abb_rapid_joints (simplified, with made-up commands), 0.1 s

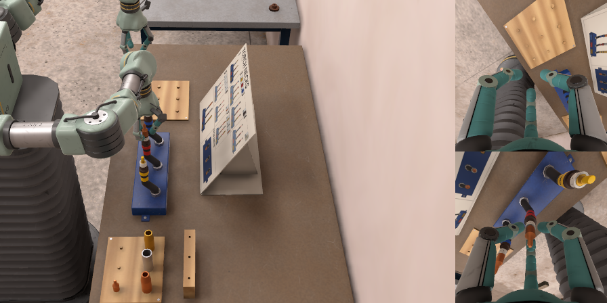R joints 100 14 -96 98 -114 103 39, 464 -3 194, 0 0 -100, -98 -21 0, 26, tips 0 -21 146, 18 11 146, -18 10 147. L joints 108 64 -95 117 -118 118 14, 413 329 245, 0 0 -100, 100 0 0, 35, tips 0 26 146, 22 -13 146, -22 -13 146. Torso joints 329. Base. Camera 627 -1221 1375, 5 69 -72, 100 -3 3
T_ROB_R: MoveAbsJ [99.6,14.0,-95.9,98.0,-113.5,103.0,38.8], v10, fine, tool0;
T_ROB_R: g_MoveTo 26.5;
T_ROB_R: Set_thumb [0.0,-21.4,146.4];
T_ROB_R: Set_index [18.4,10.6,146.3];
T_ROB_R: Set_middle [-18.4,10.3,146.9];
T_ROB_L: MoveAbsJ [107.8,63.8,-95.3,117.0,-118.2,118.1,13.9], v10, fine, tool0;
T_ROB_L: g_MoveTo 35.3;
T_ROB_L: Set_thumb [0.0,25.9,146.2];
T_ROB_L: Set_index [22.0,-12.6,146.4];
T_ROB_L: Set_middle [-22.3,-13.0,146.1];
Set_torso [329.3];
Set_base [0.0,0.0,0.0];

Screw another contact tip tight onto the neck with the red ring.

T_ROB_R: MoveAbsJ [101.9,13.7,-99.0,98.0,-110.1,99.3,5.7], v150, fine, tool0;
T_ROB_R: g_MoveTo 26.6;
T_ROB_R: Set_thumb [0.0,-20.9,146.6];
T_ROB_R: Set_index [18.1,10.8,146.4];
T_ROB_R: Set_middle [-18.6,9.7,146.5];
T_ROB_L: g_MoveTo 35.4;
T_ROB_L: Set_thumb [0.0,25.3,146.2];
T_ROB_L: Set_index [21.7,-12.0,145.8];
T_ROB_L: Set_middle [-22.7,-12.2,146.0];
Set_base [0.1,-0.1,0.0];
